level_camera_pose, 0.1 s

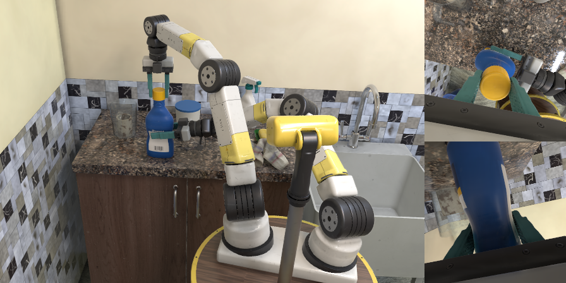R -194 839 1548, -98 17 11, -11 0 -99, 62. L -180 673 1546, 0 100 0, 100 0 2, 49. Camera 947, 2 49 87, 100 -4 0
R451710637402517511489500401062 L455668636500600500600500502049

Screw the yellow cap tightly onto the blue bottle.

R451710637402517511489500401052 L455669636500600500600500502039
